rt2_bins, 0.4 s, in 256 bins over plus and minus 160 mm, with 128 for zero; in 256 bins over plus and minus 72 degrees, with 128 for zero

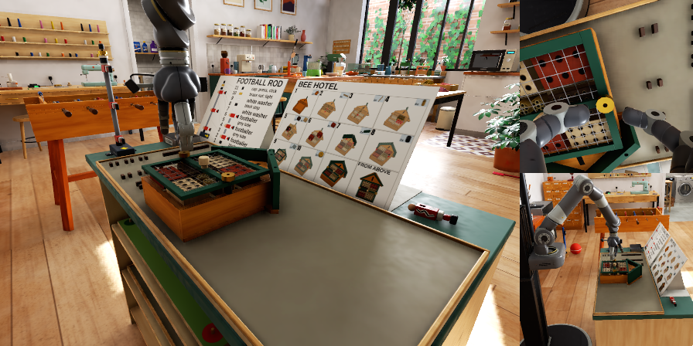R 516 240 132, 0 0 -100, 40 92 1, 38, tips 0 -32 158, 30 125 157, 0 29 160, -30 123 159. Camera 186 -328 309, 67 65 -36, 69 -72 0

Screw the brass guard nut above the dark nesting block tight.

0 115 121 189 128 128 128 144 128 116 140 128 128 128 128 140 141 128 128 128
